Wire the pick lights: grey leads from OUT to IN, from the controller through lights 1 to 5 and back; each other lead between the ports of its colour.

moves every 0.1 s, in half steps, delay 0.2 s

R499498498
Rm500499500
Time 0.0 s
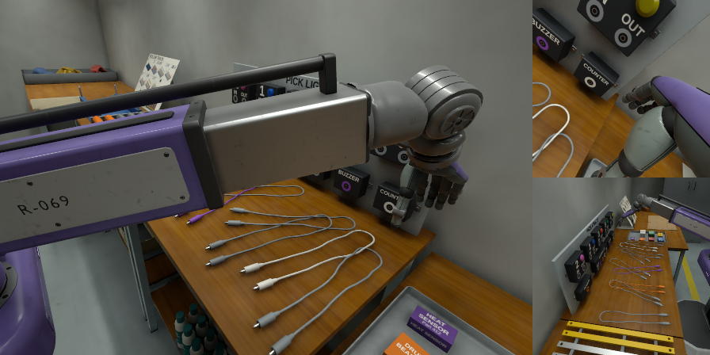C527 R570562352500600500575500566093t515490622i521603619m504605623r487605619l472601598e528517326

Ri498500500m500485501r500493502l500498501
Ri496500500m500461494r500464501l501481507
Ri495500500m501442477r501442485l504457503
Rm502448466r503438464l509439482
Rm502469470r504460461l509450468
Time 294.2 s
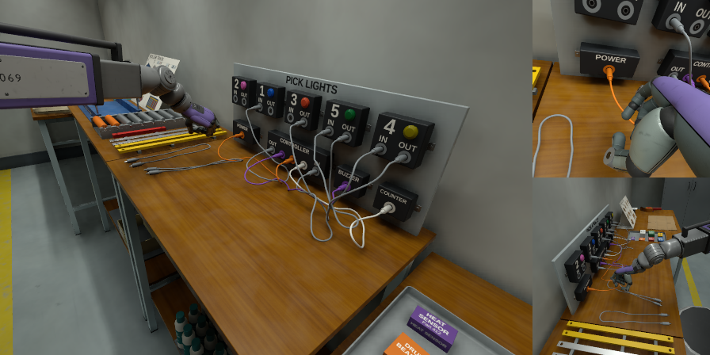C527 R451574468485592535594503533006t517530604i518566605m506536586r491532578l482532570e424525413

R476510458494432499500
R476510458494432499500
R475512456494432499500
R475512456493432497500
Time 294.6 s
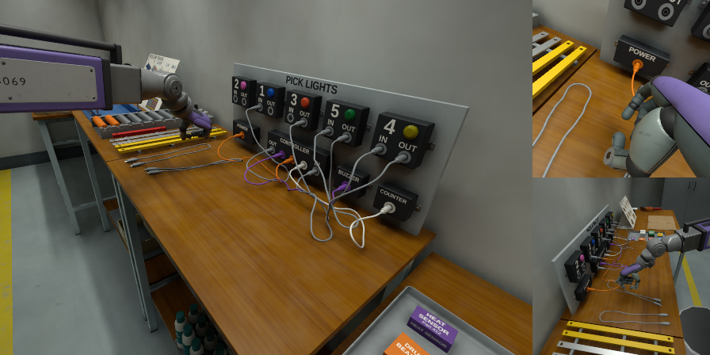C527 R445576459474594522571503570006t517530604i518566605m506536586r491532578l482532570e430526403

R475514456493430497500
R476516454493430497500
R476518451495432496500
R474518450495436496500
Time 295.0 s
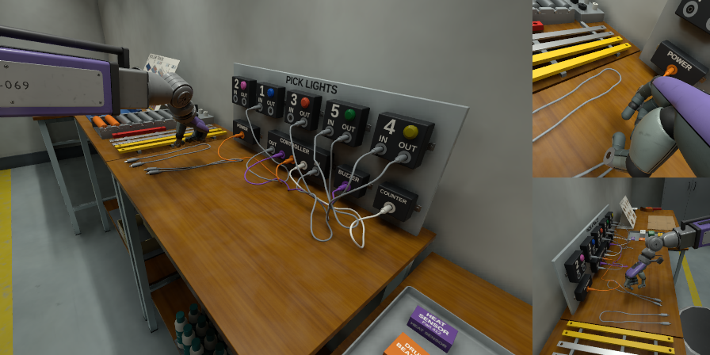C527 R440579451470595506534505594006t517530604i518566605m506536586r491532578l482532570e436527399

R475516452496440498500
R475512456496450498500
R476510461496460498500
R475508464497474499500
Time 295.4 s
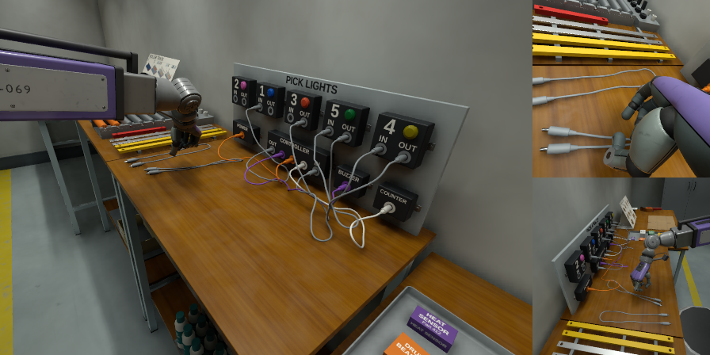C527 R436582441474596492494507600006t517530604i518566605m506536586r491532578l482532570e440529397

R478506467
R485504478
hold
hold
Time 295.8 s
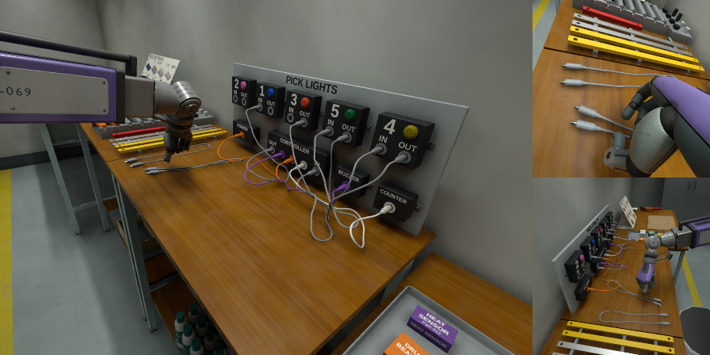C527 R431584435477596487479508597006t517530604i518566605m506536586r491532578l482532570e438530394

R501498497
hold
hold
R499506498500494500500
R497514499500486500500
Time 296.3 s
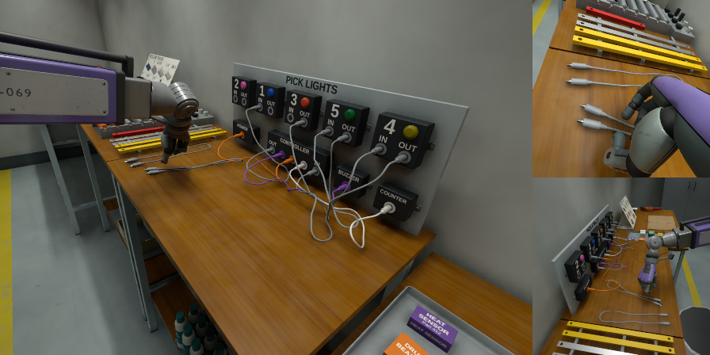C527 R431584434476596487479508597006t517530604i518566605m506536586r491532578l482532570e438530394

R496522501499478498500
R497524502499474498500
R497522502500474500500
R496522501500478500500
